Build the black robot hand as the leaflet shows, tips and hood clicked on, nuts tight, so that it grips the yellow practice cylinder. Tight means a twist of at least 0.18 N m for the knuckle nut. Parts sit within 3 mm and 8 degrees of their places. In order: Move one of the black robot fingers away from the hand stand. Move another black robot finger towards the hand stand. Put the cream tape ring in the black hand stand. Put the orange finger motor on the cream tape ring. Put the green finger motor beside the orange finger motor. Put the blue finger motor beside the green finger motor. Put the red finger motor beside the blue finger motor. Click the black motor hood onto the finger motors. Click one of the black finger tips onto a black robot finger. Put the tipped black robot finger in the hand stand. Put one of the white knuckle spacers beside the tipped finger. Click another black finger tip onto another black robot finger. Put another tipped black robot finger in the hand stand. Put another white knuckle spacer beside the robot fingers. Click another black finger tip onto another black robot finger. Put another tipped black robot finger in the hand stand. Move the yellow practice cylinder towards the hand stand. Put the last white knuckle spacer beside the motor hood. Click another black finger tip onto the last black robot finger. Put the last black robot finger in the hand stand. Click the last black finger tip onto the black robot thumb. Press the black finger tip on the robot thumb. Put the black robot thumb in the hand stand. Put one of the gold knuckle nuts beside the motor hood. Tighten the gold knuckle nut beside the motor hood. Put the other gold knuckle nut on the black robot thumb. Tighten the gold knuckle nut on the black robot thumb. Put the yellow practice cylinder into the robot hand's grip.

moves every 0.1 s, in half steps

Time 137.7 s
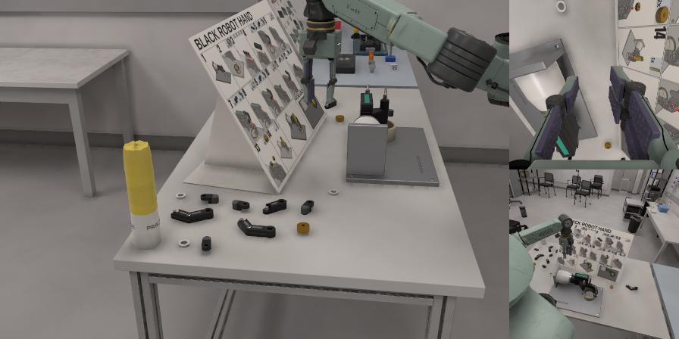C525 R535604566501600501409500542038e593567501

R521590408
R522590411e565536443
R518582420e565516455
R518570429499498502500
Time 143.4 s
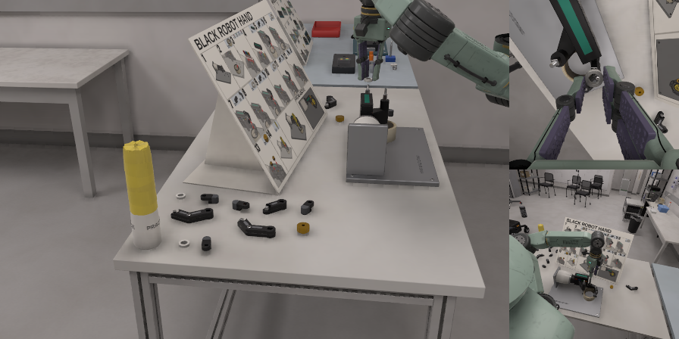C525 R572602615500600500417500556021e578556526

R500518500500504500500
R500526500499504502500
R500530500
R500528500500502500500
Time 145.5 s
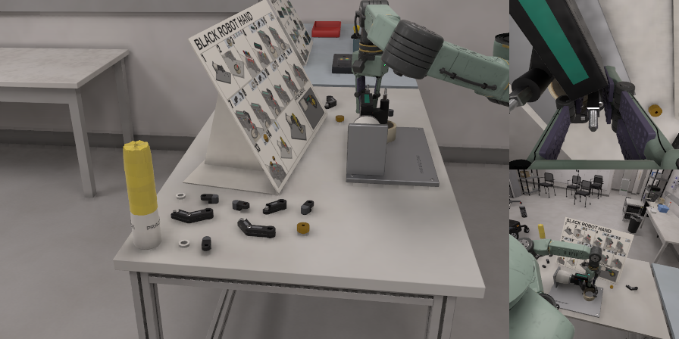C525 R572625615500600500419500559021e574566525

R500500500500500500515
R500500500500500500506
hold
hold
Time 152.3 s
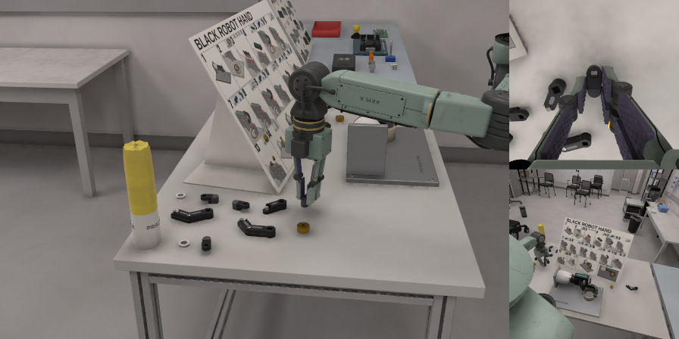C525 R524639519499600500584501446017e608589485

R507452541500508500500
R509458568501512498500
R514468596499514497500
R519480615500516500500
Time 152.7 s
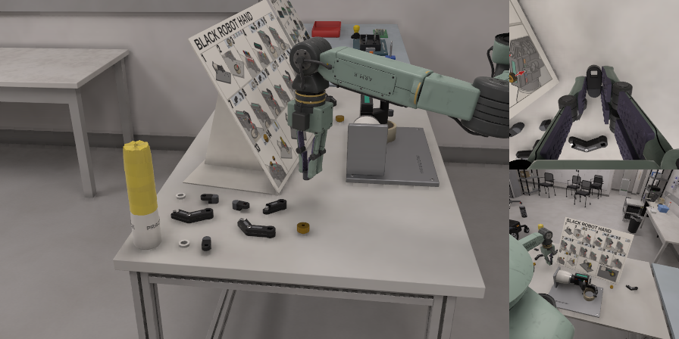C525 R526631533500600500580500440017e603583488

R520486622500518500500
R519488627501520498500
R519490627501518498500
R520488629502518501500
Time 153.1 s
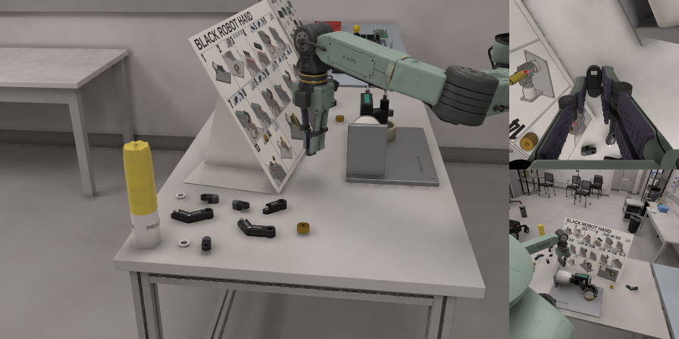C525 R530628563500600500570500429017e593580496

R521486628502520501500
R519486627502520501500
R518488626501518498500
R519488624501518498500
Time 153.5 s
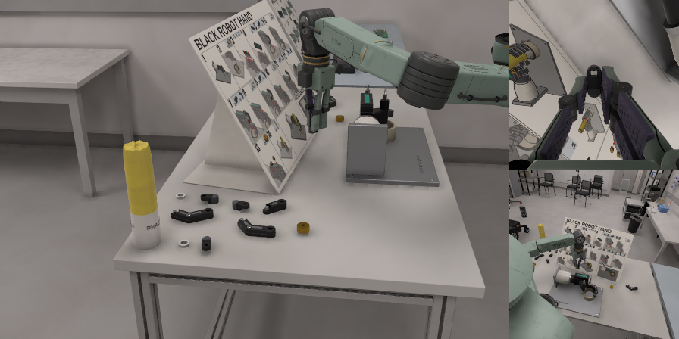C525 R534625591500600500559499419017e579577511

R520488625502518501500
R520488625502520501500
R520488625502520501500
R521488628502518501500
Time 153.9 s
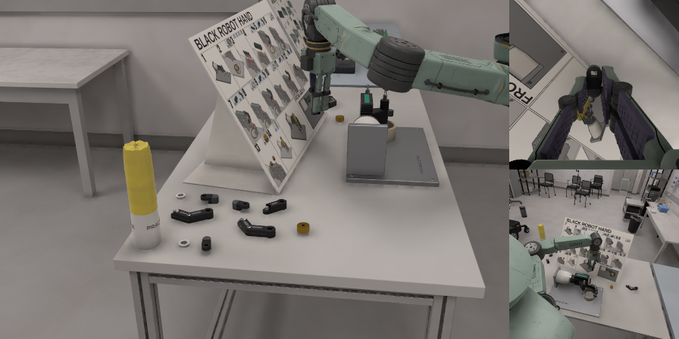C525 R539622619500600500547500411017e568574531

R520488629502518501500
R519488624500520500500
R519488624502520501500
R520486629502518501500
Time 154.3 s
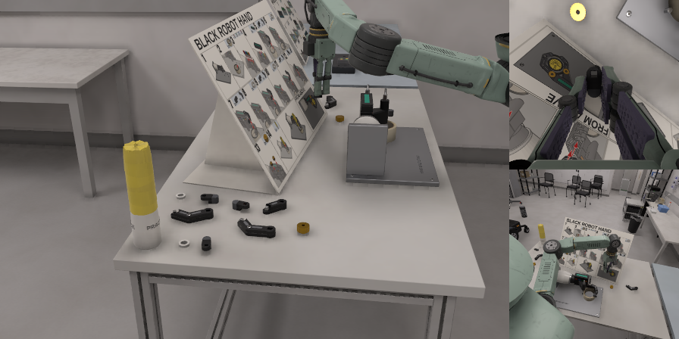C525 R543620646501600500533500406017e562572556

R518488628501518503500
R518488628502520501500
R518492621502520501500
R517500614502518501500
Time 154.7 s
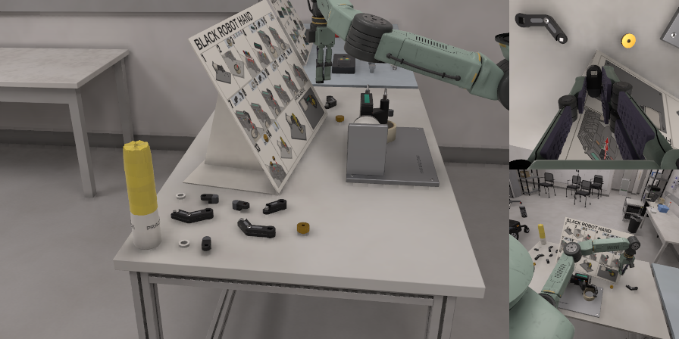C525 R547617673501600499520499402017e564572584

R513524593502518504500
R509548572502518504500
R503568543502518501500
R499578518502514501500
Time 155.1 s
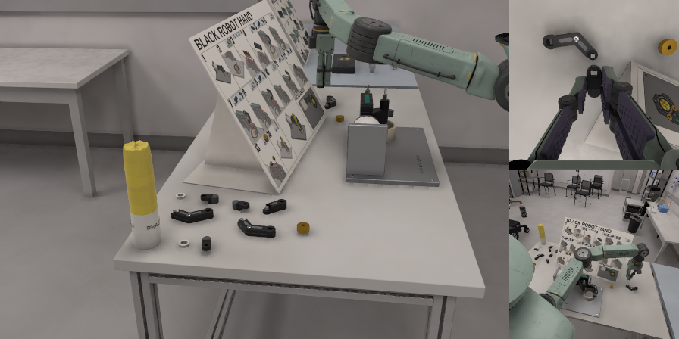C525 R549626687500600500508500400017e567577599

R497566505502510501500
R498542499500506500500
R498518499
R498506499
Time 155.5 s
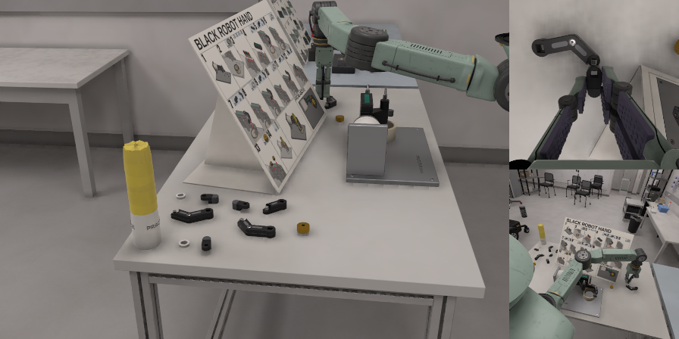C525 R549636687500600500503500400017e566582599

hold
hold
R503504499
R504510500
R504518500
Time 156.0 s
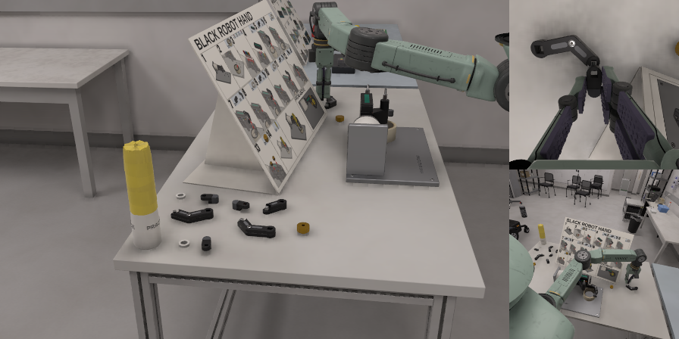C525 R549637687500600500503500400017e566583599

R504524500501502498500
R503528499
R503526499
R502522501
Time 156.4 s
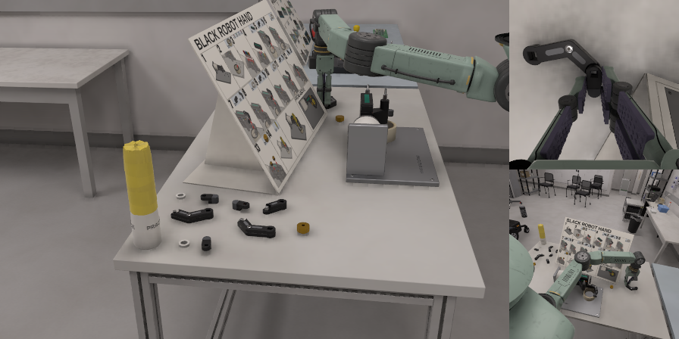C525 R550643687500600500502500400017e565585598

R500520500
R500520500
R500518500
hold
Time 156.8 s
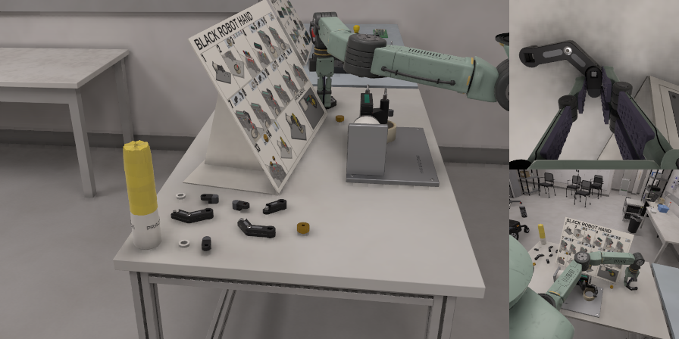C525 R550644687500600501502501400018e565586598

R500514500
hold
hold
R500504500
R500496500
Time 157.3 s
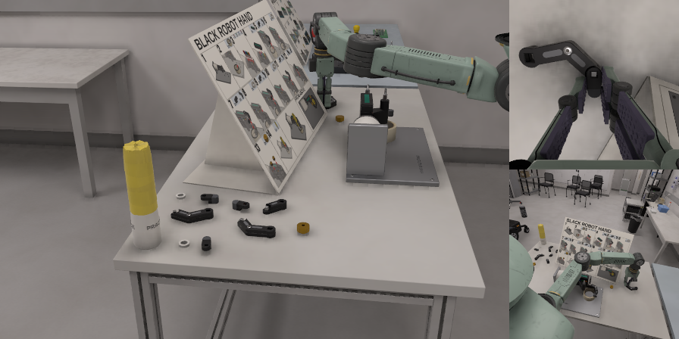C525 R550644687500600500502500400017e565586598

R500488500
R500482500
R500486500
hold
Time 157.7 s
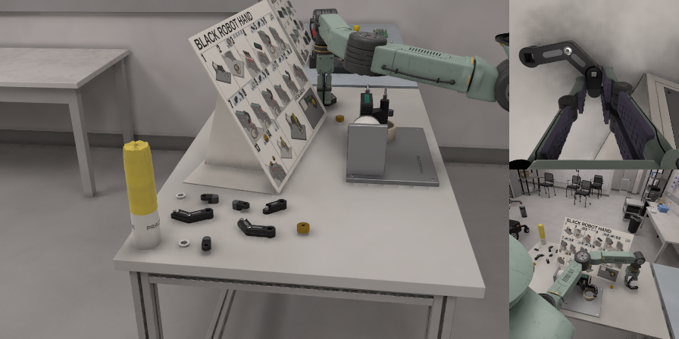C525 R550642687500600500502500400017e565585598

hold
R502504501
R502508501
R500512500
R500512500500500500514
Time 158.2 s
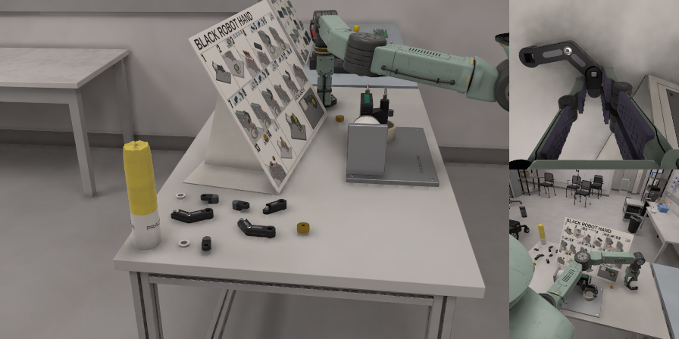C525 R550643687500600500502500400017e565586598

R500508500502500501511
hold
hold
hold
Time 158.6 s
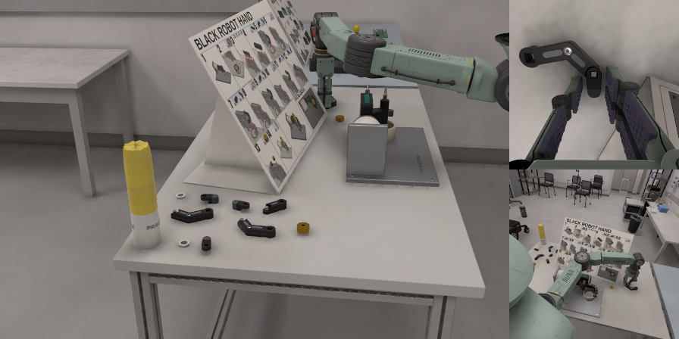C525 R550644687500600501502501400029e565586597

hold
R500490500
R500478500500498500500
R501466503500492500500
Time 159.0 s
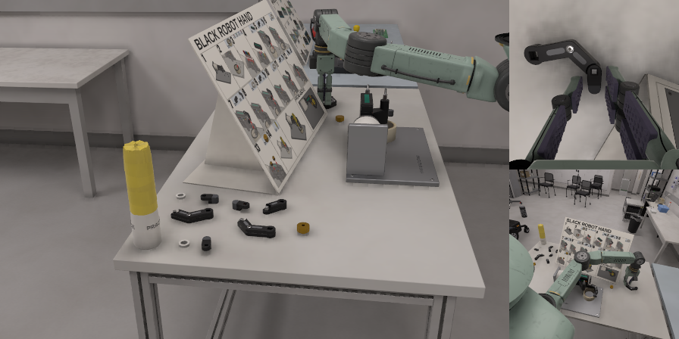C525 R550642687500600501503501400029e565585598

R503460506498482499512
R507462511498462499500
R511472518500442500500
R513486521500426500500
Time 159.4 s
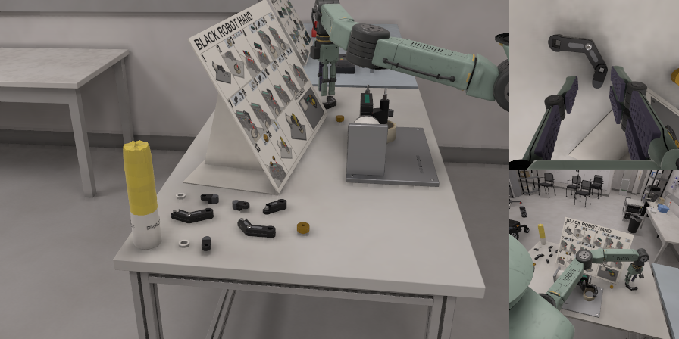C525 R552635690500600501529501404040e567581601

R516498525500414500500
R515504527500408500500
R516504528500408500500
R515504527500408500500
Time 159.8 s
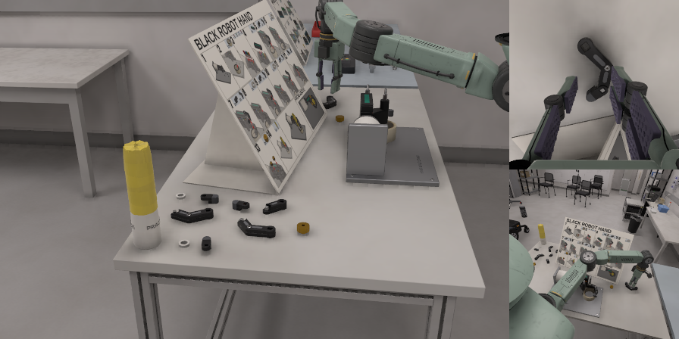C525 R555635696500600500587500450041e570580606

R516504525500408500500
R514504524502418501500
R513502521502430501500
R510502515500448500500
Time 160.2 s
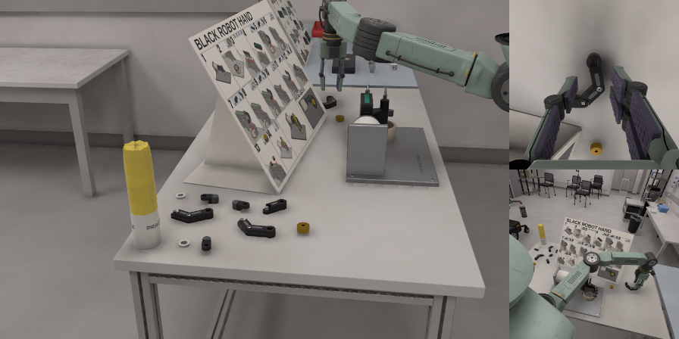C525 R558635701500600500600500501041e573579611

R504502509500466500500
R502500504500484500500
R502500501
hold
hold
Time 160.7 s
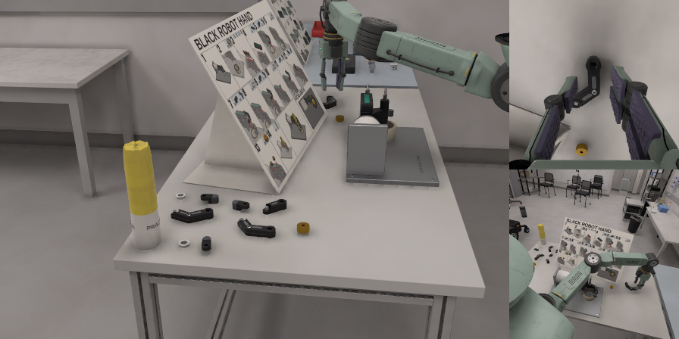C525 R559636702500600500599500517041e574579613

R500510500500502500500
R500522500
R497538501500502500500
R497544501
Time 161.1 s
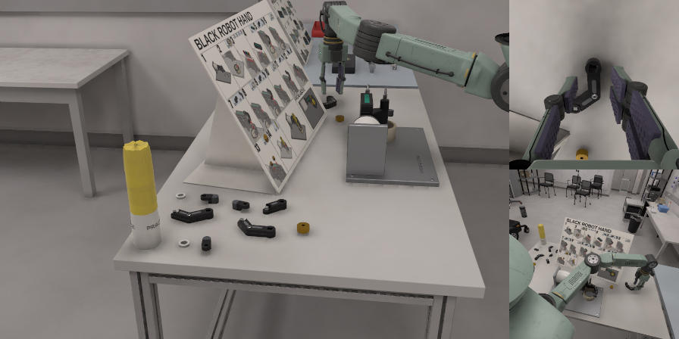C525 R559640702500600500599500516041e573581613

R500540500500502500500
R500526500
R500512500
R500504500
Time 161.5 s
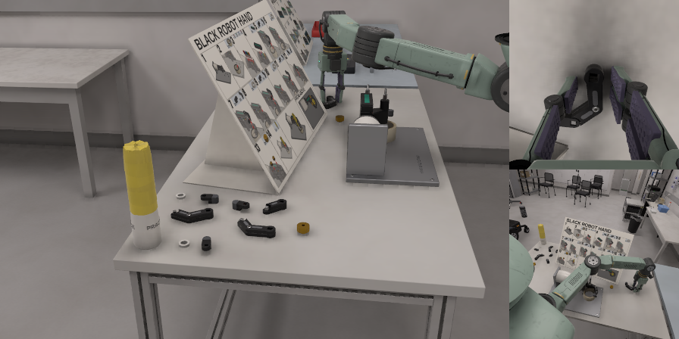C525 R558646702500600500599500515041e573584613

hold
R500500500500500500460
hold
hold
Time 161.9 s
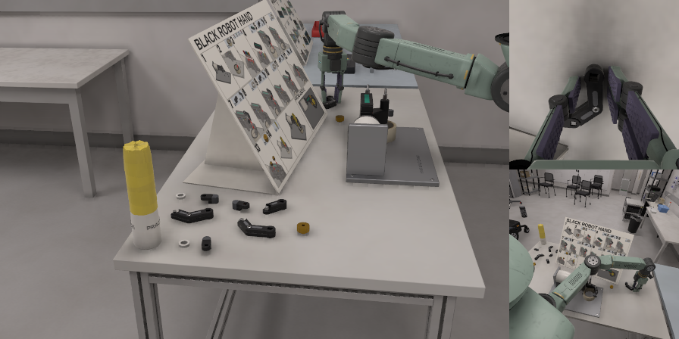C525 R558646702500600500599500515033e573584613

hold
hold
hold
hold
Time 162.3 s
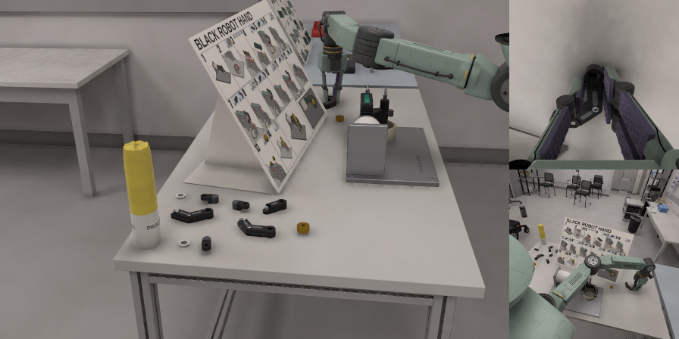C525 R558646702500600500599500515021e573584613

hold
R500490500
R501480498
R501462494500496500500
R503450488500488500500
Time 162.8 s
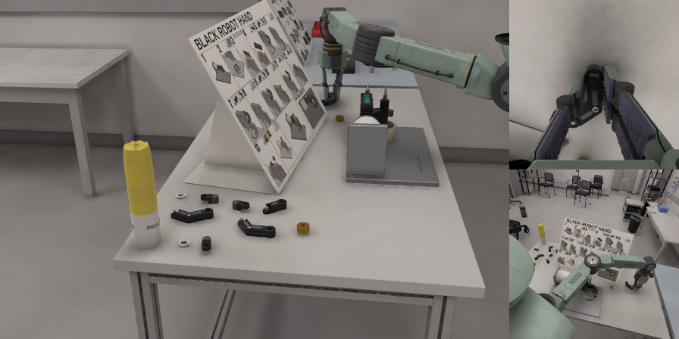C525 R559642701499600500599500516021e573582612

R504436470500472500500
R507432448501456498500
R511430425501436498500
R514436411499424497500
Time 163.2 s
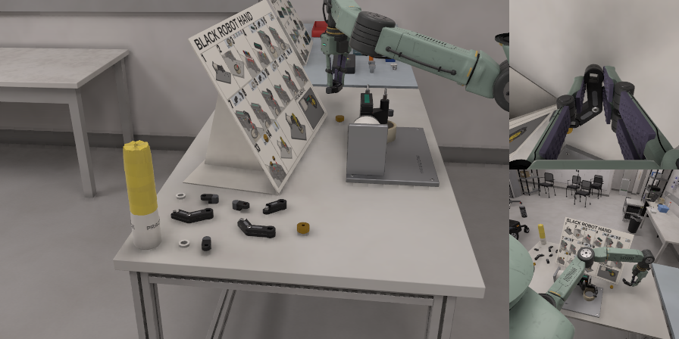C525 R560628691499600501589500546021e569572600

R517436403499416497500
R517438399498412496500e491452404
R516438396498410496500e490472406
R516438396497410498500e491486407
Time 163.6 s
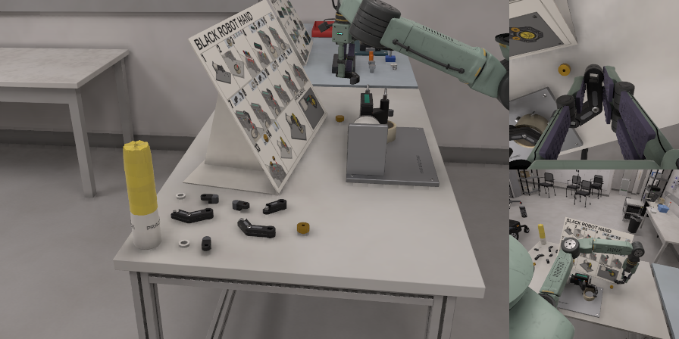C525 R564614670499600502543499590021e566563579

R516436396497410498500e497484408
R516438396499410497500e510470407
R516444396499408497500e510482407
R516456396498410496500e518482409
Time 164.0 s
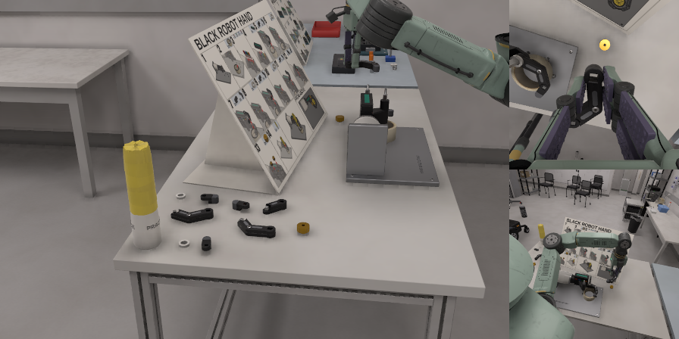C525 R568601647499600502477498597021e567558558

R516478396498412496500e524484403
R516496396498414499500e522502402
R516510405498424499500e524508410
R511520416499432497500
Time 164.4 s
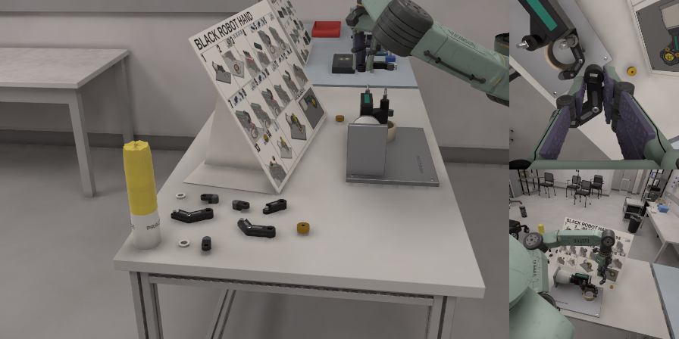C525 R571599628499600501429498570021e573557537

R508518442499452497500
R507512465499472497500
R503508483498486499500
R500502496
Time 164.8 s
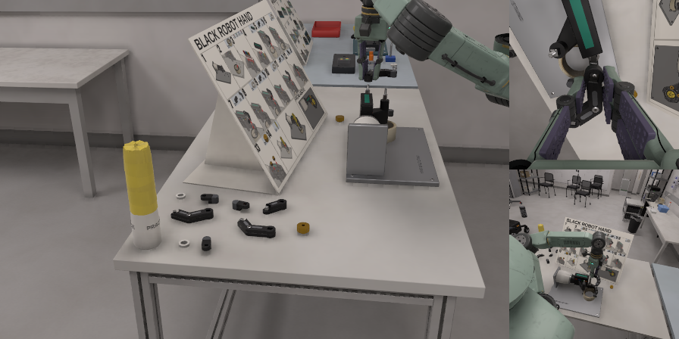C525 R573602617500600501411499545021e577556527

hold
hold
R500504500
R500510500
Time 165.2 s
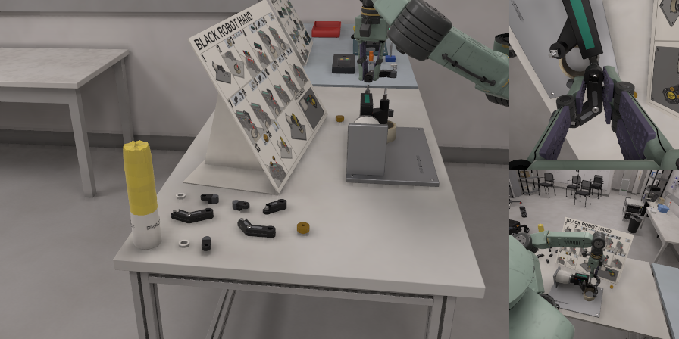C525 R573603617500600500410500544021e577556527

R500518500
R500526500
R500528500
R500524500
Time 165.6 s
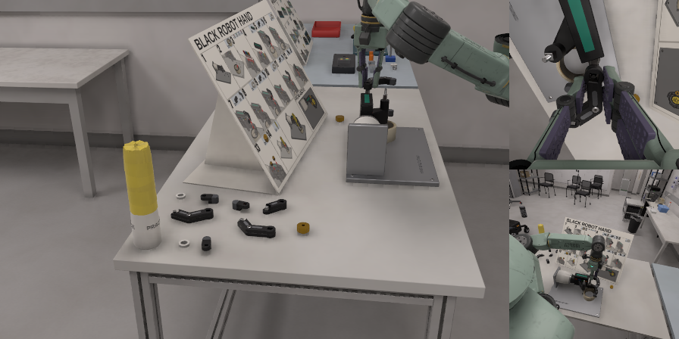C525 R573608617500600500410500544021e577558527

R500518500
R500510500
R500504500
hold
hold
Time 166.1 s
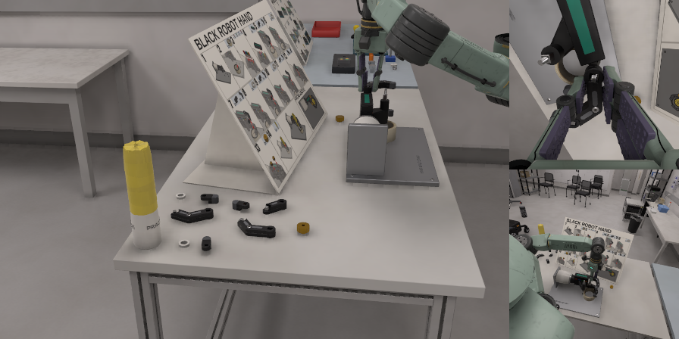C525 R573610617500600500410500544021e576559527

R500508500
R500520500
R500534500e489522498
R500546500e489524498
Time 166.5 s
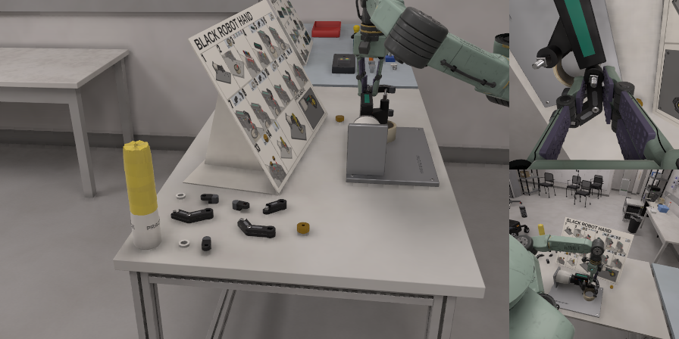C525 R573615617500600500410500544021e575561527

R500548500
R500542500
R500528500
R500514500
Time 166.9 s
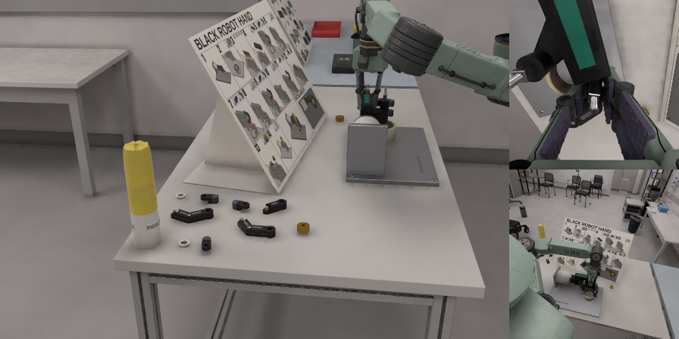C525 R573623617500600500410500544021e574565526

hold
hold
hold
R500502500501500498514
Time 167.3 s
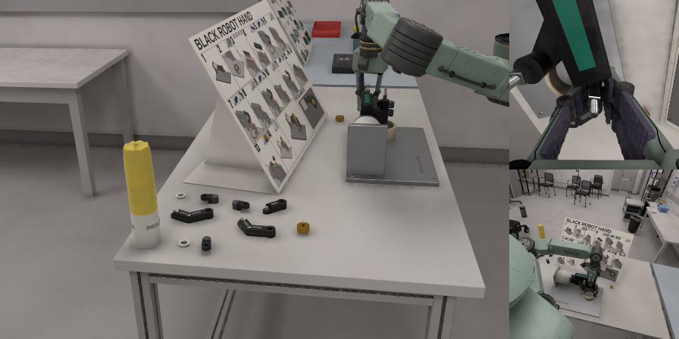C525 R573624617500600500410500544021e574565526

R500502500501500498509
hold
hold
hold
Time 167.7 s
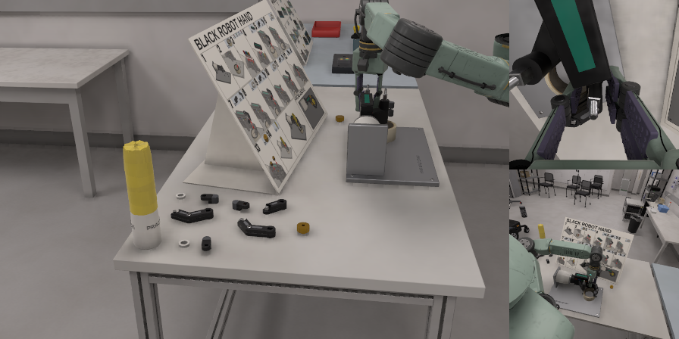C525 R573624617500600501410500544030e574565526

hold
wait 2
R500490500
R500480500
R500464500
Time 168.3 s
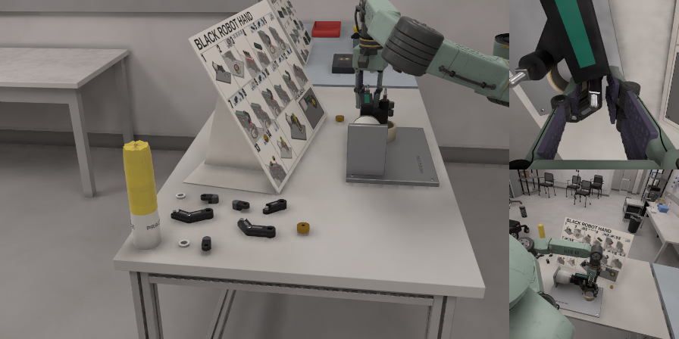C525 R573621617500600501410500544030e574564526

R500448500499502502500
R500428500499508502500
R497412501500514500508e507478508
R488408500500522500500e502482513
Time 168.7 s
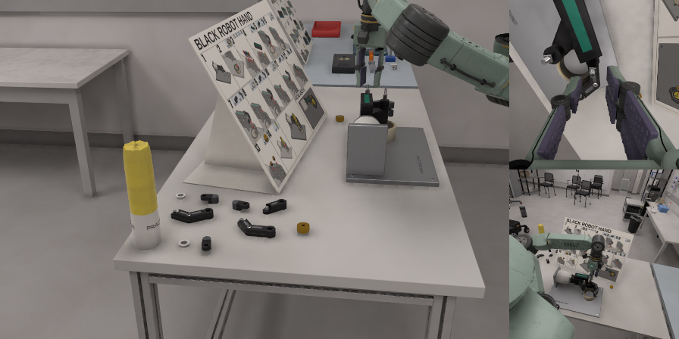C525 R572607617500600501413499549030e576559527

R478416499498528499500e498486515
R467434497498528499500
R462456499500524500500
R464476498500516500500
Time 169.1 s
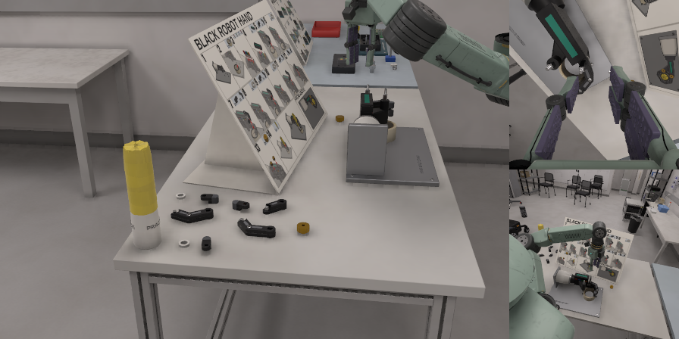C525 R566592616500600501424500565038e576557530

R471494497500510500500
R482500499
hold
hold
